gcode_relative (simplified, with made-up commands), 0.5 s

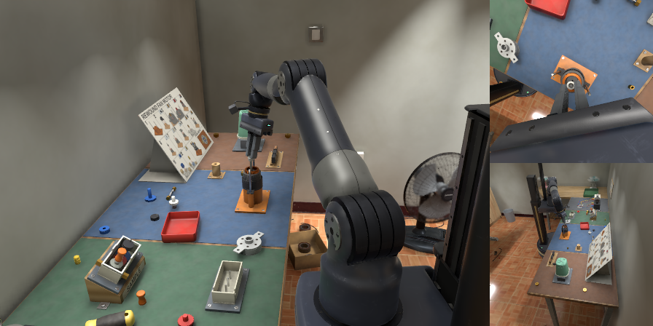R 235 -600 176, 20 13 -97, 57 -82 1, 14. Base. Camera 264 595 668, 0 -92 -40, -100 3 -5

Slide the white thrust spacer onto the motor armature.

G91 G1 X-0.2 Y-1.3 Z-34.6 A0.0 B0.0 C0.0 S0.4
